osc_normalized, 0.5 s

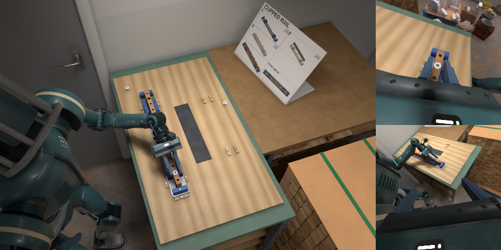R 275 -239 380, 35 71 -61, 89 -45 0, 110. L 444 143 86, 38 -74 -56, -89 -45 0, 27. Base. Camera 510 -458 1248, -2 58 -82, 100 3 0

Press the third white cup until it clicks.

[0.000, 0.000, 0.000, 0.000, 0.000, 0.000, -1.00, -0.004, 0.007, 0.053, 0.000, 0.000, 0.000, 1.00, 0.000, 0.000, 0.000]
